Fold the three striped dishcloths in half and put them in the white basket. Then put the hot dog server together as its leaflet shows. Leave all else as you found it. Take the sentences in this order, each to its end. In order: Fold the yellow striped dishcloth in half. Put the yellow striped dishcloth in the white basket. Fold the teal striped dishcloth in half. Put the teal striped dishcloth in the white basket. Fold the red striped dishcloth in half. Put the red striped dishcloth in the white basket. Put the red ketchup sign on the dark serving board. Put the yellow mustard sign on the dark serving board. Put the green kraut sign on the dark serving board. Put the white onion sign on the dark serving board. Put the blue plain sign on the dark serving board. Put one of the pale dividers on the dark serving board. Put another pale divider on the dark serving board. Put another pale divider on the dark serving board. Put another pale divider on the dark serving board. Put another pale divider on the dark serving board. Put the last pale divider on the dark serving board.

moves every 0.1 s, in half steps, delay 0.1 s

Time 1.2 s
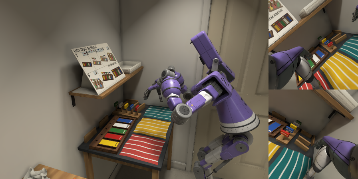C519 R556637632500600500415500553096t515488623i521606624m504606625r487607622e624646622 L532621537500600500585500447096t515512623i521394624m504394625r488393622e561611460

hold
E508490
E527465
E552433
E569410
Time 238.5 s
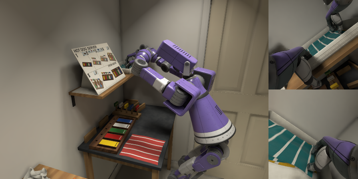C519 R486583671477597510411474538037t515521625i521572625m504572625r487573622e570577618 L494588614480598509589521460073t515497624i521409626m503410625r488409622e506560528

R501492502502502504500 L500468500m500499500
R501484497503502505500 L500458500m501499500
R504478495504502507500t499500500 L501454502501502502500
R506472494502500508500t500503500 L503454501502502504500
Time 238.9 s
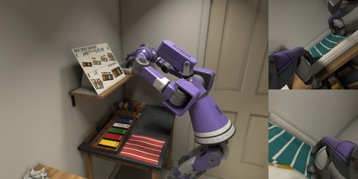C519 R487580670473596513413470539040t515518625i521572625m504572625r487573622e571580619 L494579614480598509589521459073t515497624i521409626m504410625r488409622e508557528

R506472494501500506500 L500458500502502504500
R507472492503502505500 L499460498502502504500
R510472490503502505500 L500464500502504504500
R514472488503502505500t500501500 L502466499502504504500
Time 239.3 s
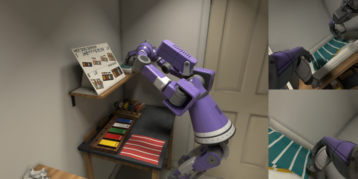C519 R488574669469594514415466539037t515520625i521572625m504572625r487573622e573582621 L494570614478597510587524458073t515497624i521409626m504410625r488409622e510553528

R519472485504502507500 L502466499503504505500e509482491
R525472482502502508500 L502470499506506506500
R529470478501502506500 L502470499506508506500
R531470477503504505500 L502472499504508507500
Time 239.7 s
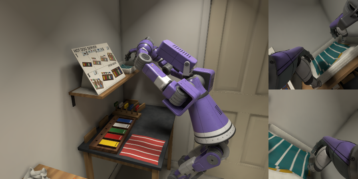C519 R493567665464592517417461540037t515521625i521572625m504572625r487573622e576586624 L494563614475596515584529455073t515497624i521409626m504410625r488409622e511550526

R534470475503504505500 L501476497505508509500
R538470473503502505500 L502478499506510511500
R534472475503502505500 L502482499505510509500
R531478477 L504486498504508507500
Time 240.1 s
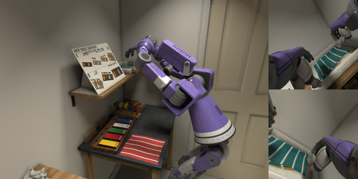C519 R501560659461590521420456541037t515521625i521572625m504572625r487573622e579589626 L494558614469593520579536450073t515497624i521409626m504410625r488409622e510549523

R523484483499500503500 L502490499503506505500
R515488490501500502500 L500494500502504504500
R507494496
hold
